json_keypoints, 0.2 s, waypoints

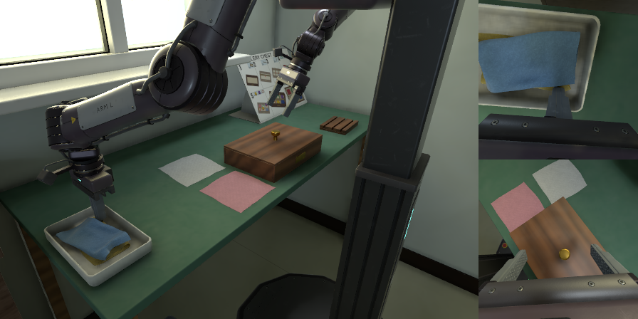R 275 -181 183, 27 38 -88, 82 -57 0, 110. L 438 373 26, 0 0 -100, 100 -7 0, 0. Base. Camera -196 668 482, 53 -72 -45, -81 -59 0
{"right": {"points": [242.5, -226.4, 289.5, 221.5, -143.3, 183.3, 327.9, -218.0, 183.4]}, "left": {"points": [438.9, 373.1, 145.7, 448.4, 372.4, 25.7, 428.5, 373.8, 25.7]}, "base": [0.0, 0.0, 0.000]}

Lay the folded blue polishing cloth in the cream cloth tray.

{"right": {"points": [241.9, -226.5, 289.5, 221.0, -143.4, 183.3, 327.4, -218.1, 183.5]}, "left": {"points": [427.1, 372.6, 186.3, 446.8, 371.0, 66.3, 406.9, 373.8, 66.3]}, "base": [0.1, 0.2, 0.000]}
